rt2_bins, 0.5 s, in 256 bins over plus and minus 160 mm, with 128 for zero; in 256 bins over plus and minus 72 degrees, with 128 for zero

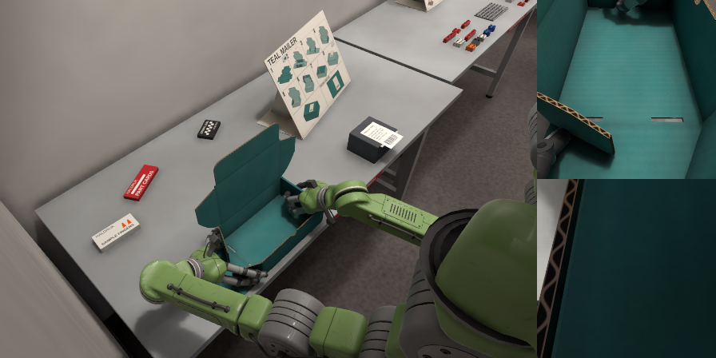R 561 -107 33, 76 -9 -65, 8 100 -4, 15, tips 18 -13 147, 18 18 145, -18 11 145, -18 -13 147. L 543 143 28, 0 -81 -59, -100 2 -3, 126, tips 19 94 135, 18 -88 139, -18 -59 147, -18 77 145. Base. Camera 104 462 893, 48 -48 -73, -73 -68 -2

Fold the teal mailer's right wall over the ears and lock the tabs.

0 128 127 136 128 128 128 233 128 127 128 128 128 128 128 126 127 128 127 128 128 128 128 128 128 128 0 127 125 130 128 128 129 128 128 128 128 128 128 128 128 128
